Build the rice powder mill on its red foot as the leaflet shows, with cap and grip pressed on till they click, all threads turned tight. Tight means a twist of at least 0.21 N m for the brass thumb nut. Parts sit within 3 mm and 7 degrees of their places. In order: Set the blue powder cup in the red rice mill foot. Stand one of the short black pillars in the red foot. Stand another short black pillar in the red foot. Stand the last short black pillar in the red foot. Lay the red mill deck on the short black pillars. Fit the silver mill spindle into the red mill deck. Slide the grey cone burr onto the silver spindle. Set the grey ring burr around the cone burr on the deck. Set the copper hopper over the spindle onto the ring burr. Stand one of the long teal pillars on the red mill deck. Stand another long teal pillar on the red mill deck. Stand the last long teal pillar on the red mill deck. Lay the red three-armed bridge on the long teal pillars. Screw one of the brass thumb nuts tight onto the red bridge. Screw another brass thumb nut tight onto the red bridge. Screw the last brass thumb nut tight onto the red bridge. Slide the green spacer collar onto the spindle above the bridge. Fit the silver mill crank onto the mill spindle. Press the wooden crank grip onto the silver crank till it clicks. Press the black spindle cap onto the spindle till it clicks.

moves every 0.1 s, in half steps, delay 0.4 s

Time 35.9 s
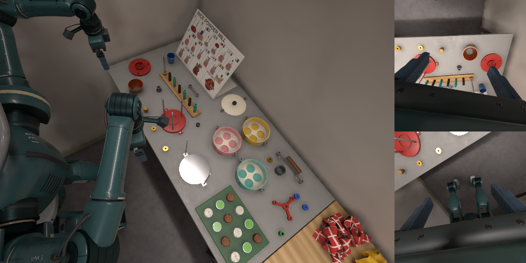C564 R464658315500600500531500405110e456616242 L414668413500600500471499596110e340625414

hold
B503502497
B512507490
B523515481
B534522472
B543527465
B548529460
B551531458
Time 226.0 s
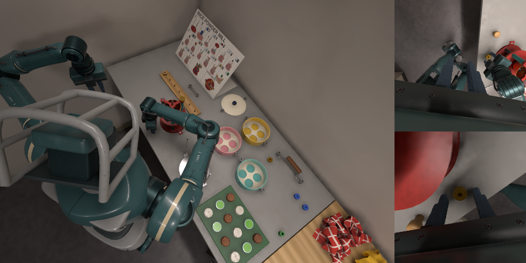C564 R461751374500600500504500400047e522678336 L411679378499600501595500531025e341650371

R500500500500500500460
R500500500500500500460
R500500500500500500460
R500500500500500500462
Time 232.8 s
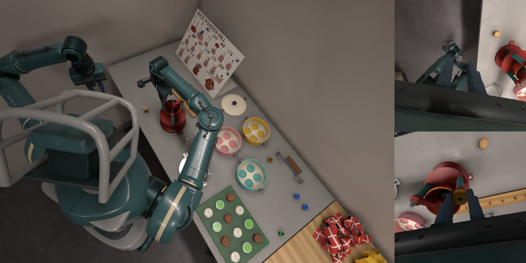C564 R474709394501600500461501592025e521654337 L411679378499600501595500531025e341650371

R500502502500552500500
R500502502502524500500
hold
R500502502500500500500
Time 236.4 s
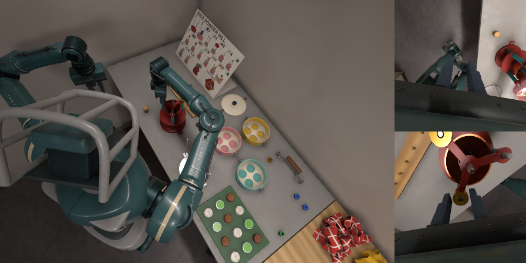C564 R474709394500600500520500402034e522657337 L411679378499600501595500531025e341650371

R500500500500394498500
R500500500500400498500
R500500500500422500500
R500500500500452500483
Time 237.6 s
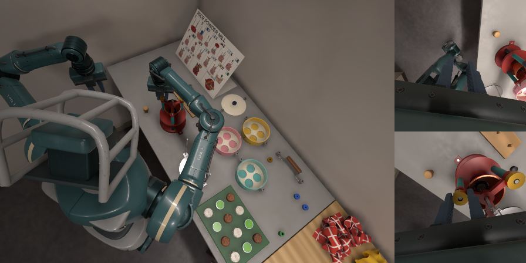C564 R474709394500600500597500477026e522658337 L411679378499600501595500531025e341650371

R500500502500606500500
R500500502500606500500
R500500502500606500500
R500500502502606500500
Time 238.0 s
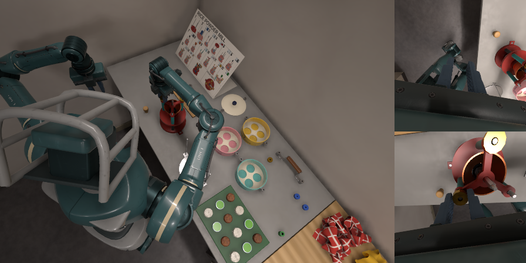C564 R474709394500600500553500415026e522658337 L411679378499600501595500531025e341650371

R500500502502604500500
R500500502500606500500
R500500502502606500500
R500500502502606500500
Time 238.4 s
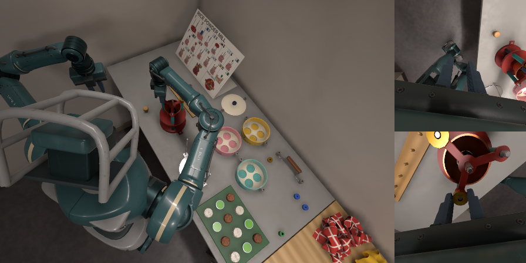C564 R474709394501600500478500402026e522657337 L411679378499600501595500531025e341650371

R500500502502606502500
R500500502500606500500
R500500502500606500500
R500500502500606500500
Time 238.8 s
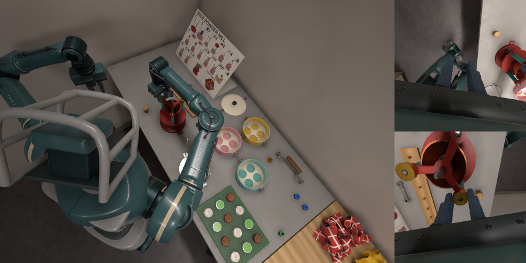C564 R474709394501600500416500445026e522656337 L411679378499600501595500531025e341650371

R500500502502606500500
R500502502502606500500
R502502502502606500500
R502502502500606500500
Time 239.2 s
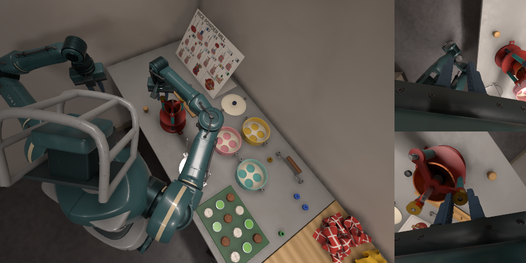C564 R474709394500600499402500520026e522655337 L411679378499600501595500531025e341650371

R502502502500606500500
R502502502500606500500
R502502502500606500500
R502502502502602500500
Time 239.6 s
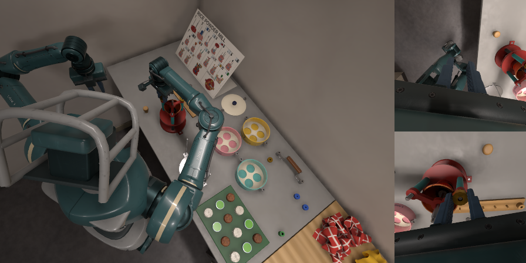C564 R474709394501600500444500583026e522654337 L411679378499600501595500531025e341650371

R502502502502578500500
R502502502500550500500
R502500502500524500500
R502500502500508500500
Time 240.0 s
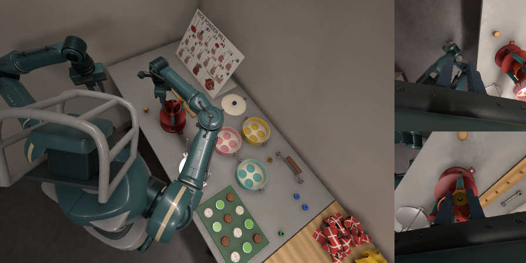C564 R474709394500600500519500598026e521653337 L411679378499600501595500531025e341650371

hold
hold
R502500502500484500510
R502500502500464500508
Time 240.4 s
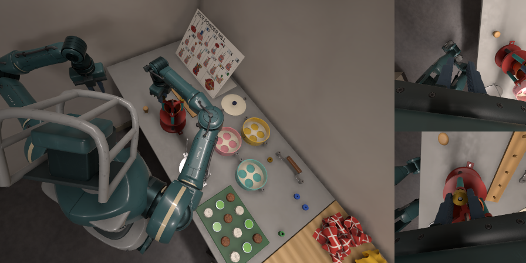C564 R474709394500600500549500587026e521653337 L411679378499600501595500531025e341650371

R502500500500434500500
R500500500500408500500
R498500500500396500500
R498502500500394500500
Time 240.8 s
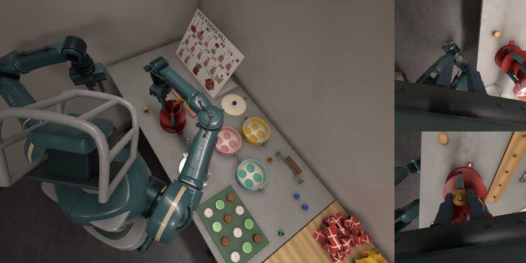C564 R474709394500600500543500590033e522653337 L411679378499600501595500531025e341650371

R500502500500394500500
R500500500500394498500
R500498500500396498500
R500500498500396500500
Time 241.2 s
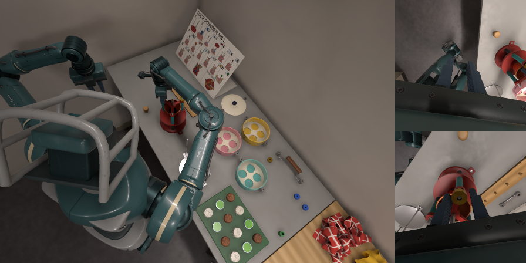C564 R474709394500600500478500597034e522654337 L411679378499600501595500531025e341650371

R500500500500394500500
R500500500500394500500
R498500500500394500500
R500500500500394500500
